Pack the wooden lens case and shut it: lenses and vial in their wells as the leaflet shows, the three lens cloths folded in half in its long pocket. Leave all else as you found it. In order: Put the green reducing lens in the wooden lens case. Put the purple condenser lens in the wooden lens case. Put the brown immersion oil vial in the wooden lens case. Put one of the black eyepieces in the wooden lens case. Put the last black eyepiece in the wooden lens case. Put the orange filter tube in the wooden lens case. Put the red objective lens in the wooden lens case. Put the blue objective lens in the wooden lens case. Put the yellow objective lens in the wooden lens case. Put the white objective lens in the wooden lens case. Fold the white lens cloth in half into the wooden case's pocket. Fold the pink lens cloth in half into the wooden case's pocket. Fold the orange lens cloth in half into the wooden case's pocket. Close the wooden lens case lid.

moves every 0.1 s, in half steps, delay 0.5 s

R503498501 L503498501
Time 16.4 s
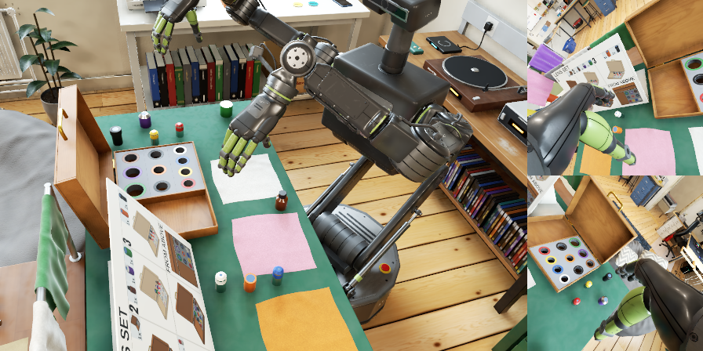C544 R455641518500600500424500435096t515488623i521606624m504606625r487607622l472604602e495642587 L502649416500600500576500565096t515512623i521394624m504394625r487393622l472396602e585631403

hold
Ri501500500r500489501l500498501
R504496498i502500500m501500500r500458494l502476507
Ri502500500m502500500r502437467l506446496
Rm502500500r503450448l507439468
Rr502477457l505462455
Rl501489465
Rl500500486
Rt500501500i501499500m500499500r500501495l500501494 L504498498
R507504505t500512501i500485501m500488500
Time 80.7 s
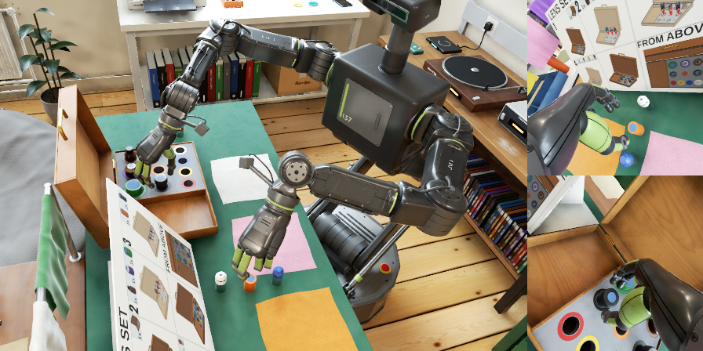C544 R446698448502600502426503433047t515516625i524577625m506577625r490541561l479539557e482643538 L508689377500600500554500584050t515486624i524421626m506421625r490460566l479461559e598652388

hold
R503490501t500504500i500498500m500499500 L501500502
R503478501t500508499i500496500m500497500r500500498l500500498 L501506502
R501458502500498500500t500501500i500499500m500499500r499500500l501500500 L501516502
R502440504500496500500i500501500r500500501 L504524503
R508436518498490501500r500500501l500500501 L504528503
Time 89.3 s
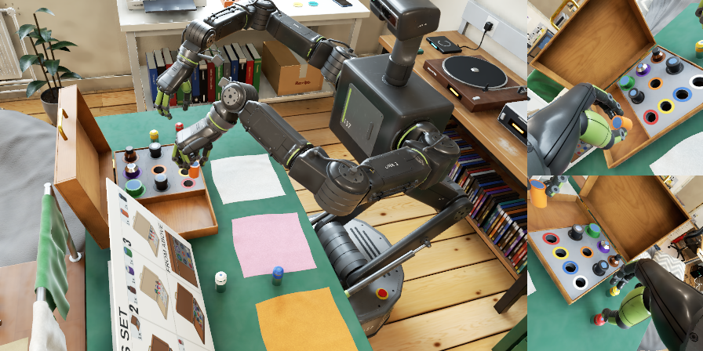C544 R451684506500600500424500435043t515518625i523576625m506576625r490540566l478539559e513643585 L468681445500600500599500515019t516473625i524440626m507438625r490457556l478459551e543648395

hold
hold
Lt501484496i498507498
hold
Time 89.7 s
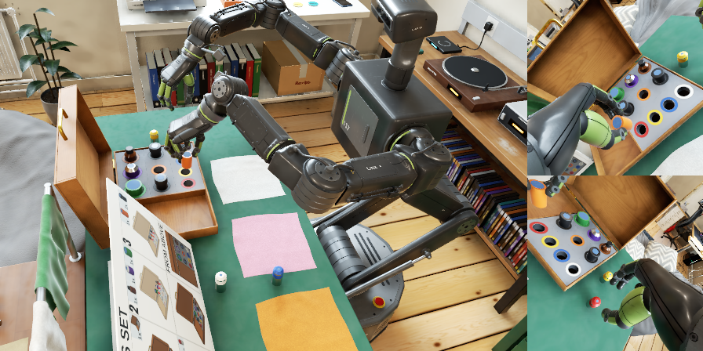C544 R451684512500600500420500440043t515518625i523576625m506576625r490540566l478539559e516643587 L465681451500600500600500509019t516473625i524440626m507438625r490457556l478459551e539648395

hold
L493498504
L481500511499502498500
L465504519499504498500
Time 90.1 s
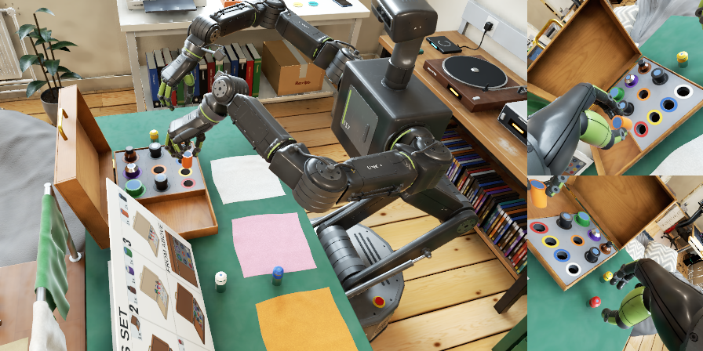C544 R452683512500600500420500440043t515518625i523576625m506576625r490540566l478539559e516643587 L465681451500600500600500509019t516473625i524440626m507438625r490457556l478459551e539648395

L454506525501506497500
L447506529500506496500
L446506530498506496500
L447510532498508496500
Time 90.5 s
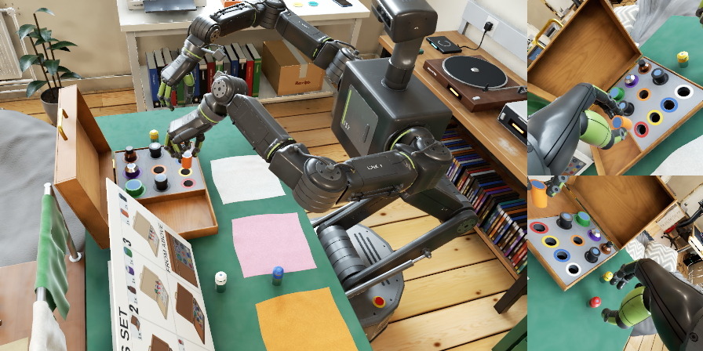C544 R452683512500600500420500440043t515518625i523576625m506576625r490540566l478539559e516643587 L463681451500600500600500509019t516473625i524440626m506437625r490457556l478459551e538648397

L447516529499508498500e482498583
L460532522499506498500
L473544513499504498500
L489550504
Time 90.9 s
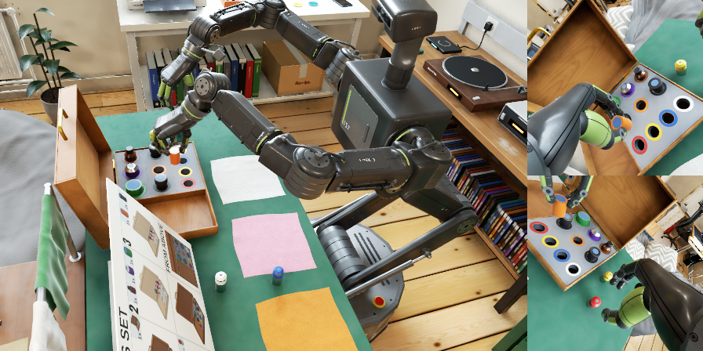C544 R451684512500600500420500440043t515518625i523576625m506576625r490540566l478539559e516643587 L453683457504600500600496505019t516473625i524440626m506437625r490457556l478459551e532648411

L498542501t500484495i499508497
L504532498
L504520498
hold
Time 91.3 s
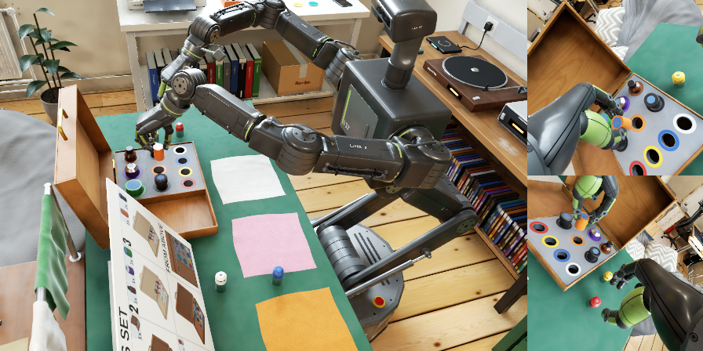C544 R451683512500600500420500440043t515518625i523576625m506576625r490540566l478539559e516643587 L443688463507600498600493500019t516473625i524440626m506437625r490457556l478459551e529650425

L502500499
hold
hold
L505500502499502503500
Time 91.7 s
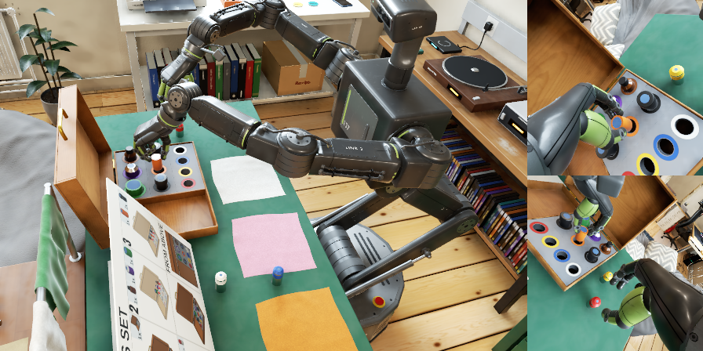C544 R452683511500600500420500440043t515518625i523576625m506576625r490540566l478539559e516643587 L442697463507600499600493499019t515473624i524440626m506437625r490457556l478459551e529654424

L505504502497502504500
L504506500496500502500
L504506500
L504508498
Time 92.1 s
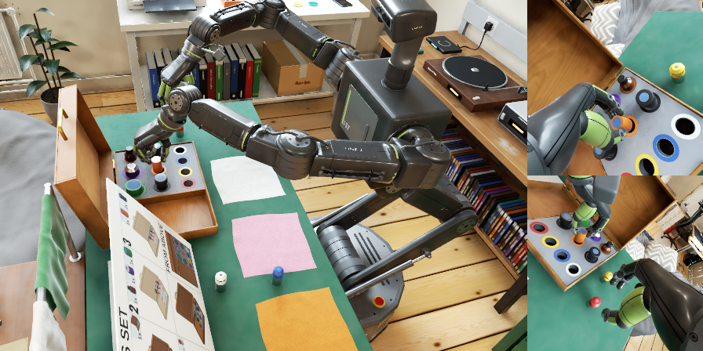C544 R452683512500600500420500440043t515518625i523576625m506576625r490540566l478539559e516643587 L442698463507600498600493500019t515473624i524440625m506437625r490457556l478459551e529654424

L504510498
L502510499
L502510499
L504510498
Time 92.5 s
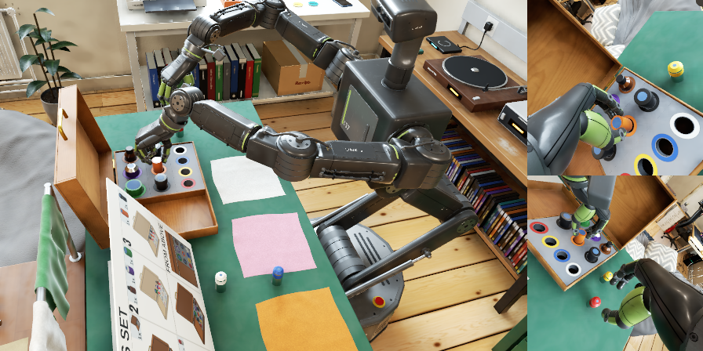C544 R452683512500600500420500440043t515518625i523576625m506576625r490540566l478539559e516643587 L442699463505600497600495499019t515473624i524440625m506437625r490457556l478459551e529655424

L504508498
L502504499
L503502501
hold
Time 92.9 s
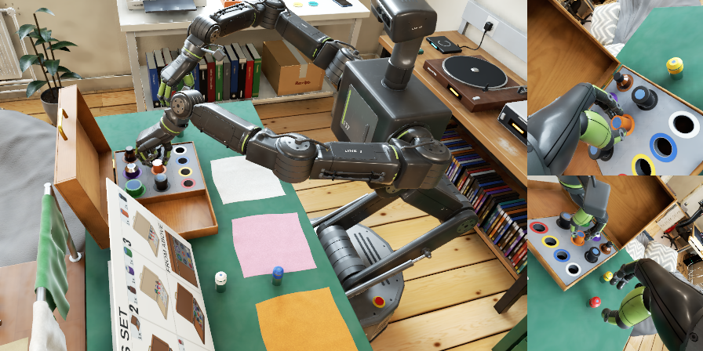C544 R452683512500600500420500440043t515518625i523576625m506576625r490540566l478539559e516643587 L442702463505600497600495499019t515473624i524440625m506437625r490457556l478459551e529656423

Lt502484496i499507498
hold
hold
Lt501492498i499503499m500504498
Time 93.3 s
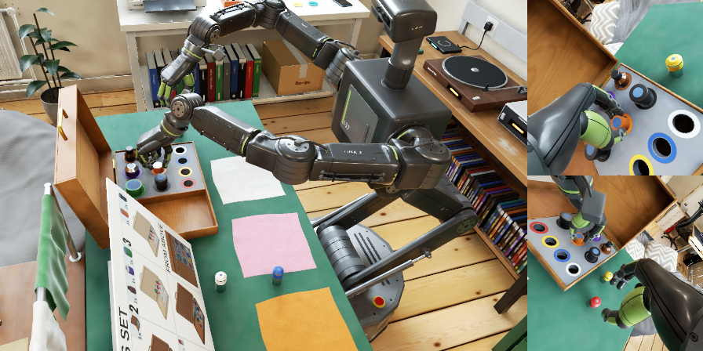C544 R452683512500600500420500440043t515518625i523576625m506576625r490540566l478539559e516643587 L442704463505600496600495499019t515473624i524440625m506437625r490457556l478459551e529657423

Lt499500500i499500500m500501500
Lt500502500i500498500m500498500
Lt500504500i500496500m500496500
L504498498t500509500i500488500m500488500r500501502l500501501
Lt500509500i500486500m500489500r501503503l501502505
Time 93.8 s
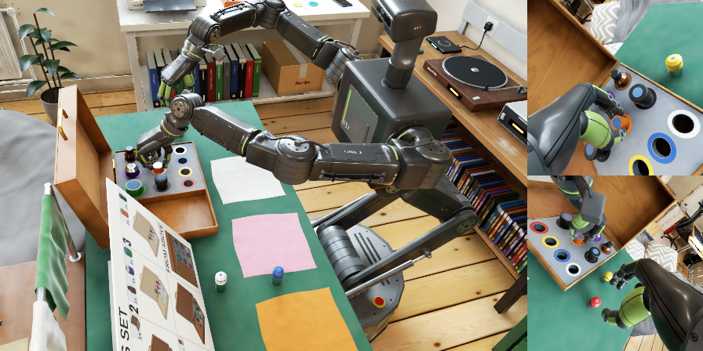C544 R452683512500600500420500440043t515518625i523576625m506576625r490540566l478539559e516643587 L442704463505600496600495499019t515473624i524440626m507437625r490457556l478459551e529657423

Lt500504500i500490500m500493500r500502506l500501504
Lr500501504l500501503
Lt500498500l500501504
Lr500500502l501501504
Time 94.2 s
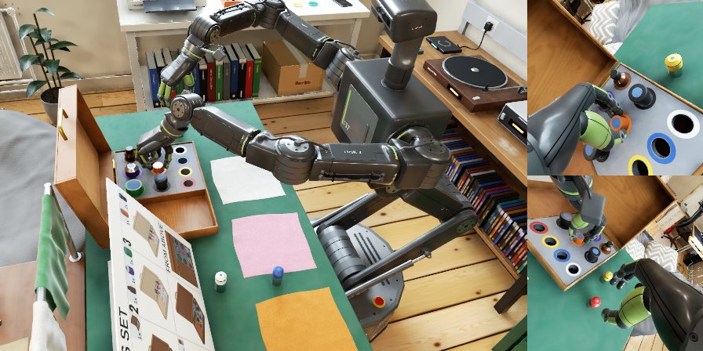C544 R451684512500600500420500440043t515518625i523576625m506576625r490540566l478539559e516643587 L442704463505600496600495499030t515478624i524435626m507432626r490457556l478459551e529657423

Lr500500502
Lr500500502
Lr500500502l500500501
Lr500500502
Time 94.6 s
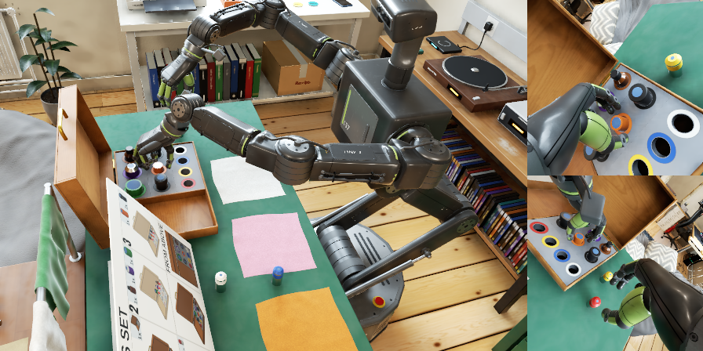C544 R452683512500600500420500440043t515518625i523576625m506576625r490540566l478539559e516643587 L442704463505600496600495499042t515482624i524425626m507425626r490460561l478461556e529657423

Lr500500502
R502502499 L502490499t500501500i500499500m500499500
R501508497500502500500 L502476499
R499518498500506500500 L504454498
R499530498500508500500 L505434497t500501500
R499538498500510500500 L515426490
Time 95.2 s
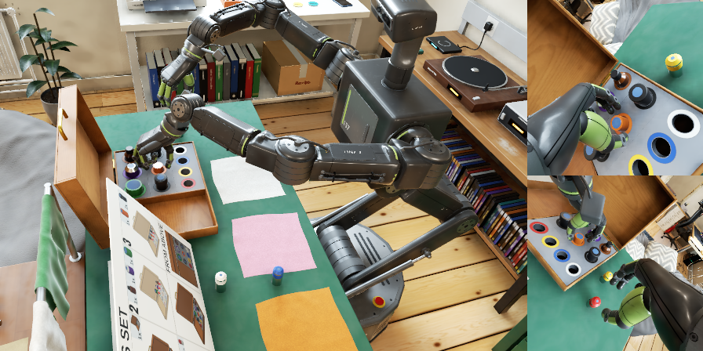C544 R452683512500600500420500440043t515518625i523576625m506576625r490540566l478539559e516643587 L442704463505600496600495499041t515481624i524425626m507425626r490460565l478461559e529657423

R498540496500510500500 L534430479500498500500
R498542496500508500500 L553446464501492502500
R501542497 L566470454501486502500
R502540499 L574488448500482500500
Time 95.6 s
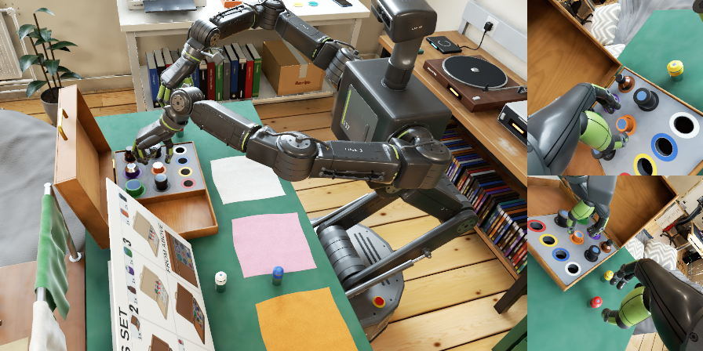C544 R451688511500600500418500443043t515518625i523576625m506576625r490540566l478539559e516644587 L442695463505600497600495499043t515482624i524424626m507424626r490460566l478461559e529653424

R503532501 L577494448500482500500
R503524501e500500500 L578494450500482500500
R502516499e499498498 L577494448502482499500
R502506499 L577496448502480499500
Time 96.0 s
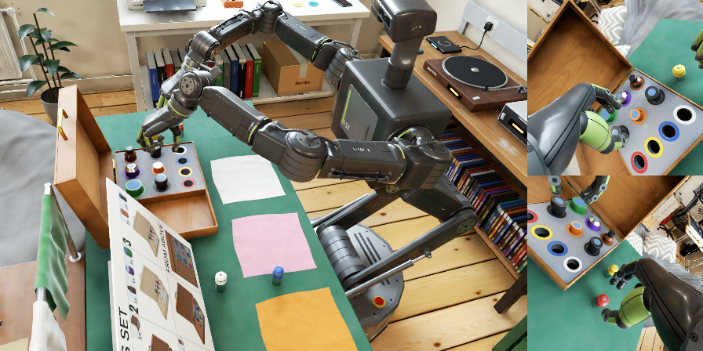C544 R450697511500600500415500447043t515518625i523576625m506576625r490540566l478539559e515648586 L452684457504600497600496504044t515483624i524424626m507424626r490460566l478461559e533646410

R502502499 L577494448500480500500
L576494447500480500500
L574496443500482500500
L569498439500482500500
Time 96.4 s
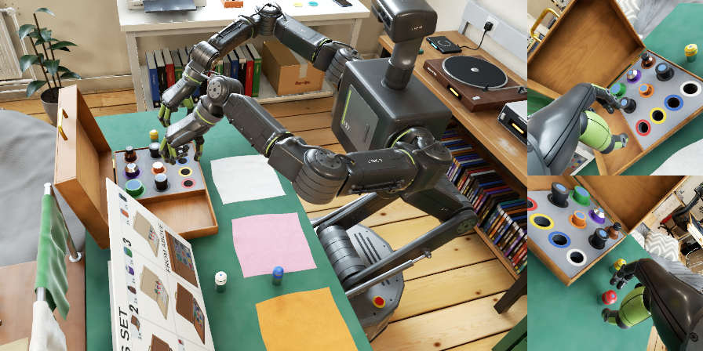C544 R450703511500600500415500447043t515518625i523576625m506576625r490540566l478539559e514649586 L468683446503600498598497518044t515483624i524424626m507424626r490460566l478461559e541643393

L563498433502480499500
L560500430502480499500
L556502428500480500500
L555502426500482500500
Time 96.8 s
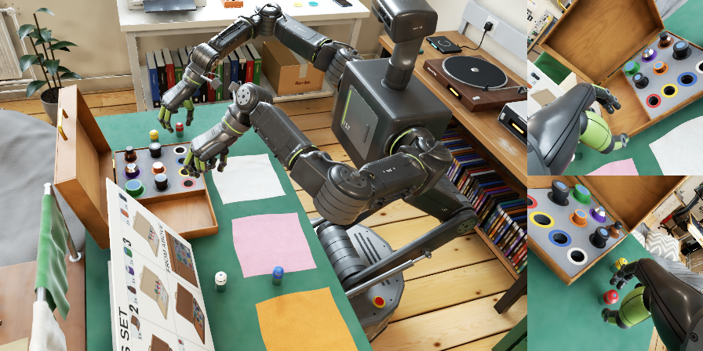C544 R450704511500600500415500447043t515518625i523576625m506576625r490540566l478539559e514649586 L483682435502600498595498531044t515483624i524424626m507424626r490460566l478461559e550642381

L555500426500482500500
L553500427500482500500
L553500427501480502500
L553500427501480502500
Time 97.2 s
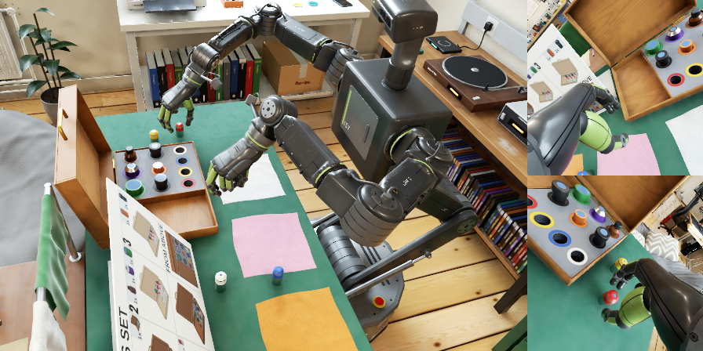C544 R450704511500600500415500447043t515518625i523576625m506576625r490540566l478539559e514649586 L496683421502600499589499545044t515483624i524424626m507424626r490460566l478461559e562643370

L554500429500482500500
L554500429500484500500
L553502427498486501500
L548506434498492501500
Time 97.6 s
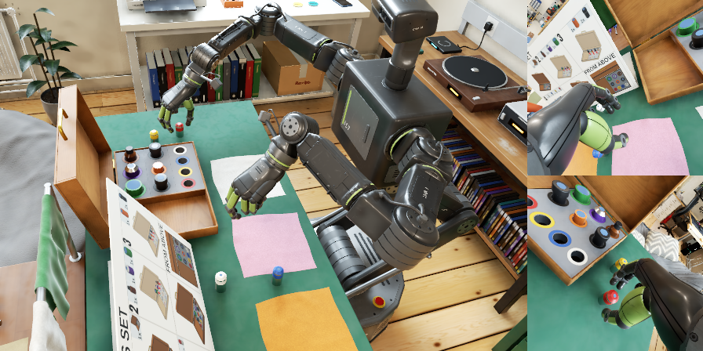C544 R450704511500600500415500447043t515518625i523576625m506576625r490540566l478539559e514649586 L508683405500600500582499557044t515483624i524424626m507424626r490460566l478461559e577646361

L540514448
L527520467
L513522486
L504516498
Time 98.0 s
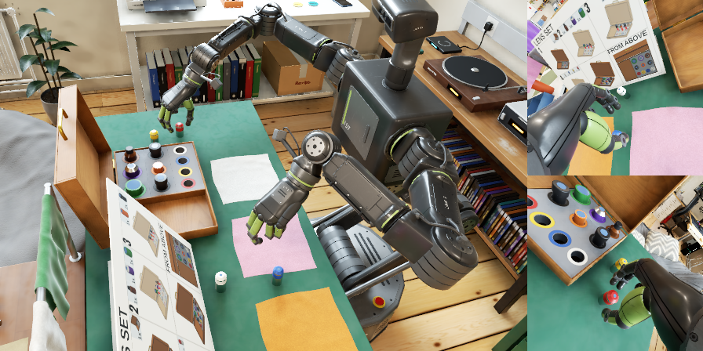C544 R450704511500600500415500447043t515518625i523576625m506576625r490540566l478539559e514649586 L519684390499600500575500567044t515483624i524424626m507424626r490460566l478461559e593650355

hold
L501500502
hold
hold
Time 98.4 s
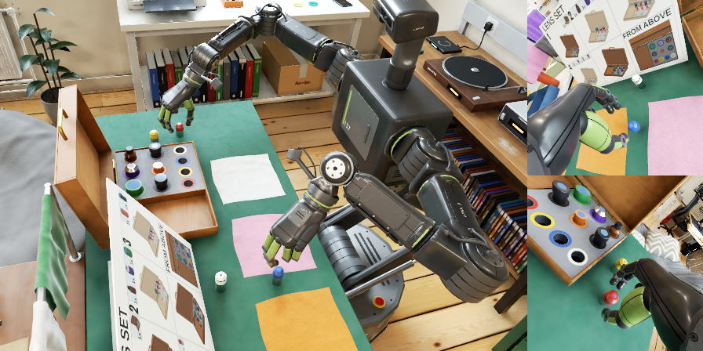C544 R450704511500600500415500447043t515518625i523576625m506576625r490540566l478539559e514649586 L525688382499600500574500567044t515483624i524424626m507424626r490460566l478461559e604654353

hold
hold
R501498502 L499498503
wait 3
Rt500506500i500495500m500495500
